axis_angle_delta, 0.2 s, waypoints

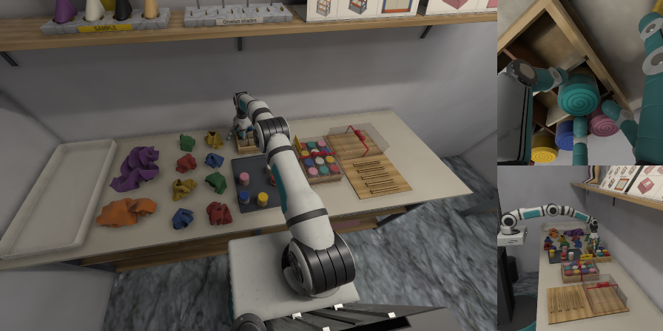R 819 83 72, 11 0 -99, 99 0 11, 56, tips 0 -36 146, 92 -29 144, 21 29 147, -21 30 146, -92 -30 144. Base. Camera 17 176 853, 58 -9 -81, -16 -99 0

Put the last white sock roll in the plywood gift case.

position: -1.1 -0.8 3.0; rotation: 0.09 -0.02 -1.00 0.5; gripper: 5.6; thumb: 0.0 -0.1 0.0; index: 1.3 -0.5 -0.9; middle: 0.0 0.1 0.0; ring: 0.0 0.0 0.0; little: -1.5 -0.5 -1.0
base: 0.0 0.1 0.0
